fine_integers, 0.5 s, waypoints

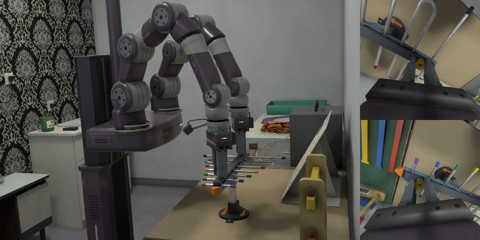R 369 -302 187, 0 -1 -100, -47 88 -1, 24. L 394 -23 185, 1 -1 -100, -27 96 -1, 24. Base. Camera 596 -1479 535, -27 95 -16, 96 27 -6
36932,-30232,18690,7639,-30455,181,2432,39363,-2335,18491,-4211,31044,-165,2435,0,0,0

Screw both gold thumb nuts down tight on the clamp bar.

36972,-30246,18610,-9337,-30022,130,32,39330,-2371,18368,12660,28697,-1,32,5,-8,1
